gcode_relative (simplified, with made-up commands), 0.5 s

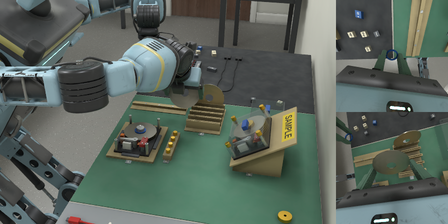R 535 76 109, 0 57 -82, 100 0 0, 93. L 386 232 72, 0 0 -100, -26 -97 0, 31. Base. Camera 774 -1113 765, -20 84 -51, 97 23 0

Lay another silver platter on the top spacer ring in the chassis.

T1 G91 G1 X-85.4 Y-86.4 Z-24.7 A-47.5 B0.0 C0.0 S83.0
T2 G91 G1 X1.1 Y2.0 Z-0.4 A0.0 B0.0 C0.0 S21.5
